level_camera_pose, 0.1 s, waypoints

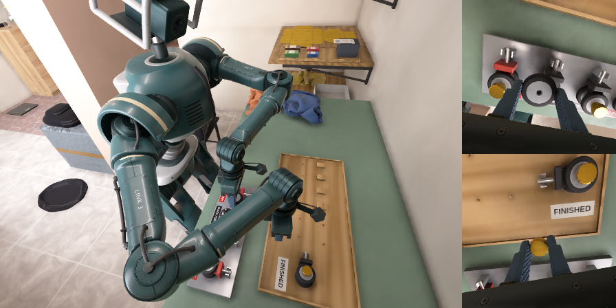R 91 597 304, 0 100 -1, -15 -1 -99, 25. L -31 599 431, -1 100 0, -27 0 -96, 49. Base. Camera 703, -5 68 73, 100 7 0
R523649326500600499485499401025 L492650358499600500473500404049 B500500500

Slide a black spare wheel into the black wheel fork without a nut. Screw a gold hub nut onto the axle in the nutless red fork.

R500649319500600500479500402012 L484652353499600500473500404035
